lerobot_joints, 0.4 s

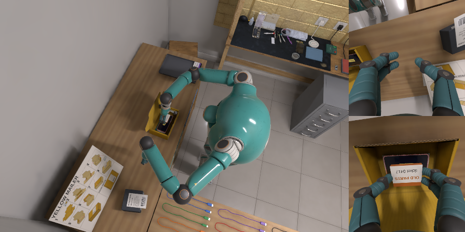R joints 79 23 -59 87 72 -99 -12, 445 25 106, 0 2 -100, 6 100 2, 58, tips 0 -38 145, 12 37 146, -12 37 146. L joints 59 80 -35 106 92 -102 -67, 422 363 213, 0 1 -100, 28 96 0, 34, tips 0 26 145, 12 -25 146, -12 -25 146. Torso joints 481. Base. Camera 199 719 1510, 12 -46 -88, -95 -32 4
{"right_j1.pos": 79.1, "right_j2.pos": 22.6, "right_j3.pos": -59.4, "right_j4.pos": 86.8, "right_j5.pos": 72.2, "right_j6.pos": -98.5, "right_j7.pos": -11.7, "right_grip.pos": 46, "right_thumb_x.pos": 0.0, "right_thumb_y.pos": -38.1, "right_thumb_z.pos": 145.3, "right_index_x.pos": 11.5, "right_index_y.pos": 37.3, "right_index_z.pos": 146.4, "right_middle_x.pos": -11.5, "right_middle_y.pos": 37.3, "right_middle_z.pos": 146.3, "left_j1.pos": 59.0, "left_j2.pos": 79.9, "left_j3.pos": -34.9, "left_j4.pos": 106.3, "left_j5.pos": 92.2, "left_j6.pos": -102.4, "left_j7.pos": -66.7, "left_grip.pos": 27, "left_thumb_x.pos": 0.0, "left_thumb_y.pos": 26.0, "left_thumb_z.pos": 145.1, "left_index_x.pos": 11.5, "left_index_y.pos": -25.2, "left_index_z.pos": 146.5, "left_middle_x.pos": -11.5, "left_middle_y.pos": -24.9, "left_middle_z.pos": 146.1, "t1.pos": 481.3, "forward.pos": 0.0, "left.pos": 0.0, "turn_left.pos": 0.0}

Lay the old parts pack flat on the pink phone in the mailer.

{"right_j1.pos": 76.0, "right_j2.pos": 21.3, "right_j3.pos": -61.9, "right_j4.pos": 83.6, "right_j5.pos": 68.8, "right_j6.pos": -94.4, "right_j7.pos": -14.1, "right_grip.pos": 35, "right_thumb_x.pos": 0.0, "right_thumb_y.pos": -24.8, "right_thumb_z.pos": 143.4, "right_index_x.pos": 11.5, "right_index_y.pos": 26.7, "right_index_z.pos": 145.2, "right_middle_x.pos": -11.5, "right_middle_y.pos": 26.3, "right_middle_z.pos": 145.1, "left_j1.pos": 59.0, "left_j2.pos": 80.0, "left_j3.pos": -34.9, "left_j4.pos": 106.3, "left_j5.pos": 92.2, "left_j6.pos": -102.4, "left_j7.pos": -66.7, "left_grip.pos": 27, "left_thumb_x.pos": 0.0, "left_thumb_y.pos": 26.1, "left_thumb_z.pos": 145.1, "left_index_x.pos": 11.5, "left_index_y.pos": -25.1, "left_index_z.pos": 146.6, "left_middle_x.pos": -11.5, "left_middle_y.pos": -25.0, "left_middle_z.pos": 146.1, "t1.pos": 481.3, "forward.pos": -0.1, "left.pos": 0.1, "turn_left.pos": 0.0}
